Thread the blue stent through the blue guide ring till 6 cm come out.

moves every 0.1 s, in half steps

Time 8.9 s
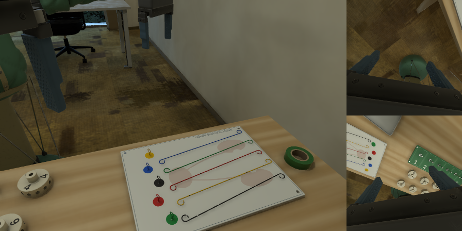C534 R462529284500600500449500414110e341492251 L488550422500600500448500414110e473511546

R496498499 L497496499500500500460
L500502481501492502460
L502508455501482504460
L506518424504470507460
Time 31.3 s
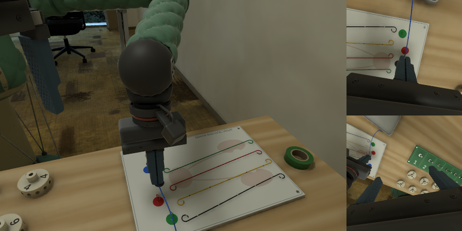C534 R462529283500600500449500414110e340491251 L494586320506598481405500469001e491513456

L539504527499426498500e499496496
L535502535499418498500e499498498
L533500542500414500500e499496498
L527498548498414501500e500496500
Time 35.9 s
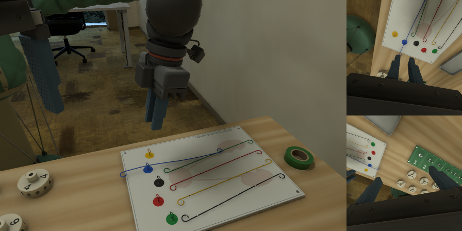C534 R462529283500600500449500414110e340492251 L490566338482598490548500412020e491509471

L499498503
hold
hold
hold
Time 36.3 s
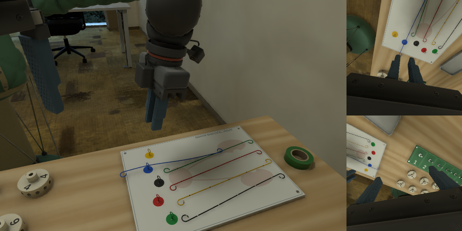C534 R462529283500600500449500414110e340492251 L490566338482598490548500412020e492509471

hold
hold
hold
hold
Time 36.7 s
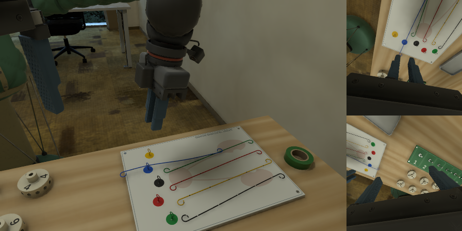C534 R462529283500600500449500414110e340492251 L490566338482598490548500412020e492509471

done
